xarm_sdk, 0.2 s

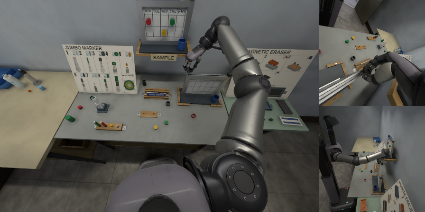R 533 -271 1029, 0 0 -100, -18 98 0, 20, tips 13 22 104, 20 55 106, 6 54 105, -8 35 49. Base. Head -12 59. Camera 118 -16 1412, 50 -10 -86, -20 -98 0
arm.set_servo_cartesian([533.4, -270.5, 1029.3, -179.9, 0.1, -169.8])
arm.set_gripper_position(211)
arm.move_thumb(13.4, 21.8, 104.4)
arm.move_index(20.2, 54.8, 105.9)
arm.move_middle(5.6, 54.0, 105.0)
arm.move_ring(-8.2, 35.2, 49.5)
base.move(0.0, 0.0, 0.0)
head.move(-11.8, 58.9)

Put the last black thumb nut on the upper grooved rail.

arm.set_servo_cartesian([534.7, -270.1, 1025.7, -179.9, 0.1, -169.8])
arm.set_gripper_position(58)
arm.move_thumb(14.5, 28.7, 102.8)
arm.move_index(19.8, 50.0, 104.6)
arm.move_middle(5.5, 52.7, 104.9)
arm.move_ring(-8.2, 35.2, 49.4)
base.move(0.0, -0.1, 0.0)
